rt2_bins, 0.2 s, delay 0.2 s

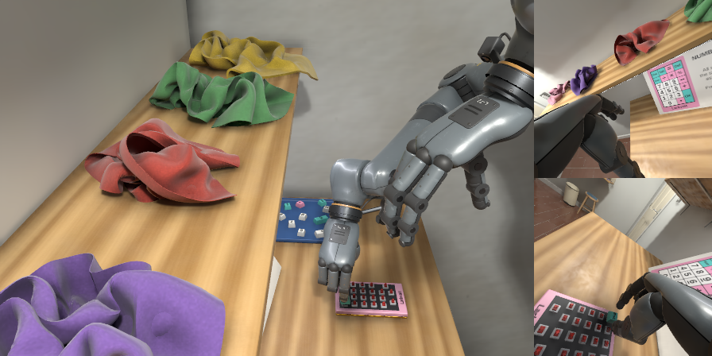R 457 -293 55, 0 -1 -100, 65 76 -1, 9, tips 17 28 124, 25 64 125, 6 44 75, -13 40 66. L 500 0 416, 0 0 -100, -100 0 0, 96, tips 17 13 122, 29 -106 123, 6 -107 125, -18 -107 121. Camera 825 399 715, -27 -84 -47, -95 32 -3

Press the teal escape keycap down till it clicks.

0 128 127 128 128 128 128 230 128 128 128 128 128 128 128 128 128 128 128 128 128 128 128 128 128 128 0 128 128 128 128 128 128 128 128 128 128 128 128
